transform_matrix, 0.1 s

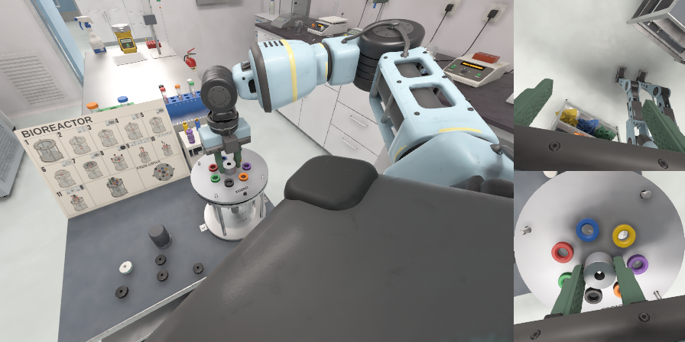R 454 -320 229, 0 0 -100, -39 -92 0, 36. L 308 411 386, 0 0 -100, 0 -100 0, 110. Base. Head -49 45. Camera 133 -61 619, 46 -53 -71, -76 -65 0
right matrix: 0.922 -0.387 -0.001 0.454 -0.387 -0.922 -0.002 -0.320 0.000 0.002 -1.000 0.229; gripper: 0.036
left matrix: 1.000 0.001 0.000 0.308 0.001 -1.000 -0.001 0.411 0.000 0.001 -1.000 0.386; gripper: 0.110
base: 0.000 0.000 0.000
head: -0.857 0.793

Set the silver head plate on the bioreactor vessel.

right matrix: 0.922 -0.387 -0.001 0.454 -0.387 -0.922 -0.002 -0.320 0.000 0.002 -1.000 0.228; gripper: 0.049
left matrix: 1.000 0.001 0.001 0.308 0.001 -1.000 -0.002 0.411 0.001 0.002 -1.000 0.386
